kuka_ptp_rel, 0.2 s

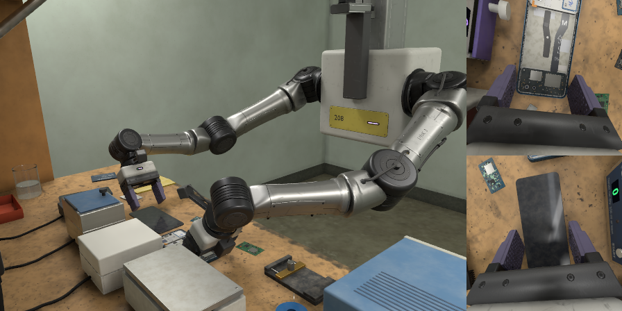R joints 63 18 -30 44 74 -95 96, 694 -210 44, -2 62 -79, 100 8 3, 67. L joints 67 12 -53 45 -96 77 -65, 701 73 23, 3 -59 -81, -100 -6 0, 77. Torso joints 183. Base. Camera 1079 707 445, -57 -77 -28, -80 60 -4

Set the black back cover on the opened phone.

R: PTP_REL {A1 0.45, A2 0.06, A3 0.10, A4 -1.71, A5 0.18, A6 -0.78, A7 -0.43}
R: GRIP(86.6)
L: GRIP(68.9)
